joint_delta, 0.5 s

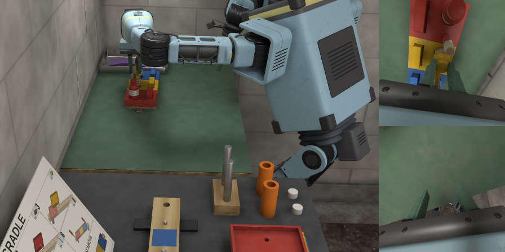R joints 121 -9 -85 111 -99 91 -95, 300 141 141, 21 15 -97, 57 -82 0, 54. L joints 121 57 -93 92 -88 91 -12, 537 368 108, 0 1 -100, 73 69 0, 23. Torso joints 408. Base. Camera -816 1535 898, 58 -64 -50, -73 -68 3

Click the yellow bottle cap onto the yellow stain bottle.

R500500500497500500497500 L486499497498493486498478 B500500500
